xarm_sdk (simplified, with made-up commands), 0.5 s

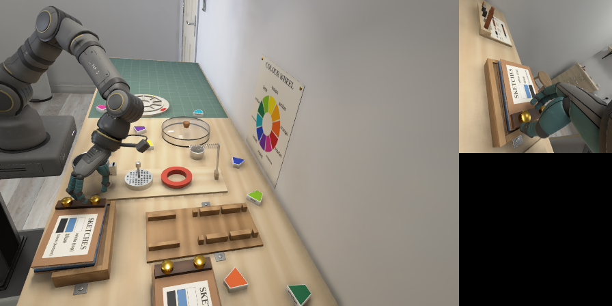R 315 -351 891, 0 0 -100, -83 -56 0, 36, tips 12 15 105, 20 64 105, 5 63 105. Base. Camera 437 -879 1350, 29 79 -54, 95 -27 13
arm.set_servo_cartesian([315.1, -350.7, 891.5, 179.9, -0.1, -56.1])
arm.set_gripper_position(379)
arm.move_thumb(12.4, 15.3, 104.6)
arm.move_index(19.8, 64.2, 104.9)
arm.move_middle(5.3, 63.5, 104.9)
base.move(0.0, 0.0, 0.0)

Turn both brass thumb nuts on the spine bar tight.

arm.set_servo_cartesian([316.6, -348.8, 879.4, 179.9, -0.1, -57.9])
arm.set_gripper_position(314)
arm.move_thumb(12.4, 18.4, 104.6)
arm.move_index(19.8, 62.2, 104.9)
arm.move_middle(5.3, 61.5, 104.9)
base.move(0.0, 0.1, 0.0)
